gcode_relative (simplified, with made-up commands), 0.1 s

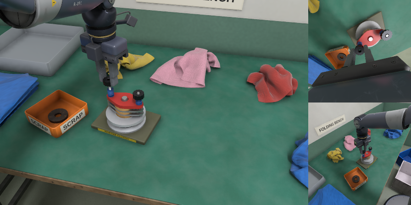R 575 -39 147, 0 -1 -100, -31 -95 1, 28. Camera 37 -313 559, 74 21 -64, 27 -96 0

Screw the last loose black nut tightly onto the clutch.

G91 G1 X0.2 Y-0.3 Z-3.9 A0.0 B0.0 C0.0 S0.9
